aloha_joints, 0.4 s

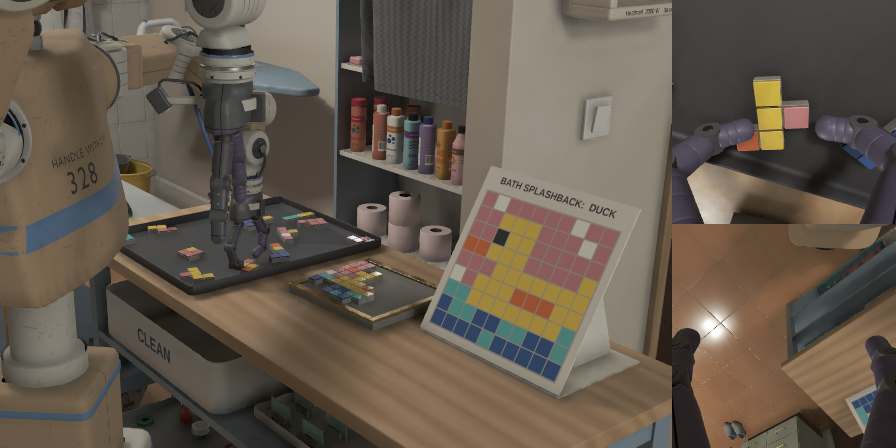R joints 154 29 -126 108 -77 50 67, 336 -268 358, 0 0 -100, 0 100 0, 126, tips 0 -74 146, 0 74 147. L joints 90 81 -115 118 -67 -12 11, 245 461 16, 0 0 -100, 40 92 0, 43, tips 0 30 130, 0 -29 131. Torso joints 523. Base. Camera 510 -1300 688, -5 95 -32, 100 6 1
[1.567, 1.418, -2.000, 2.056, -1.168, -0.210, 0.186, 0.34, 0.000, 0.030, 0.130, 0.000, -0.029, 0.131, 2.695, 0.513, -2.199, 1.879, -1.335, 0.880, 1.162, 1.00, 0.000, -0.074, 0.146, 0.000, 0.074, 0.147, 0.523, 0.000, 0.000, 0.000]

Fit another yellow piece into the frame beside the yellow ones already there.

[1.551, 1.411, -2.006, 2.046, -1.147, -0.217, 0.179, 0.15, 0.000, 0.026, 0.129, 0.000, -0.020, 0.129, 2.695, 0.513, -2.199, 1.879, -1.335, 0.880, 1.162, 1.00, 0.000, -0.074, 0.146, 0.000, 0.074, 0.147, 0.523, 0.000, 0.000, 0.000]
